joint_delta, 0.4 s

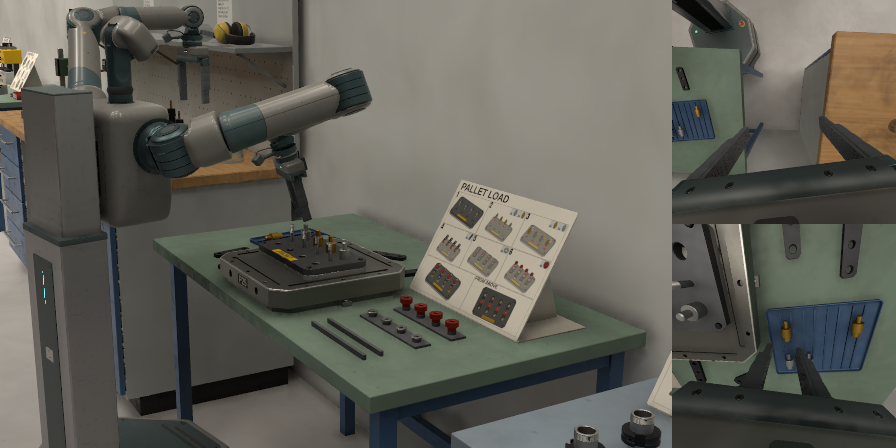R joints 112 33 -115 131 -98 75 -65, 511 -152 120, 26 -8 -96, 30 95 0, 42. L joints -22 132 29 88 128 -92 18, 540 469 393, 0 0 -100, 0 100 0, 128. Torso joints 622. Base. Camera -980 -2135 703, 61 75 -24, 78 -63 0

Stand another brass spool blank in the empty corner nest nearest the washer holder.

R433487445568260504517500 B500500500
